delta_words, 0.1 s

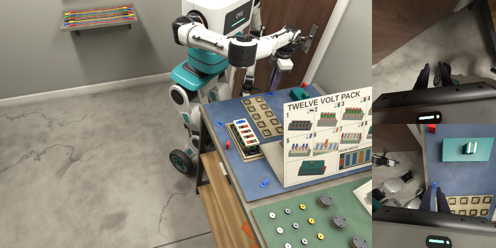R 403 748 908, 0 100 0, 7 0 -100, 17. L 422 1303 1338, 0 100 0, -13 0 -99, 30. Base. Camera 1672, 0 74 67, 100 0 0

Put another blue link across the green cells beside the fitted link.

R left 1 down 5 away 1 tipaway 0 L right 0 B500500500
